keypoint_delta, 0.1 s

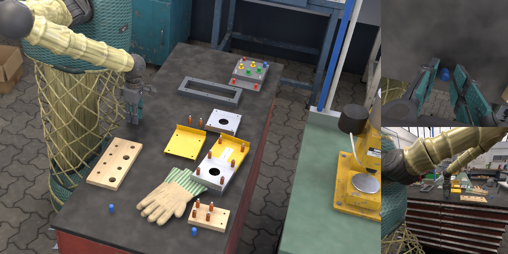R -145 1187 1535, 0 100 -1, -31 -1 -95, 30. Base. Camera 1214, 4 62 78, 100 -7 0

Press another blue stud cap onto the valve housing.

R501500500490500471509501528 B500500500
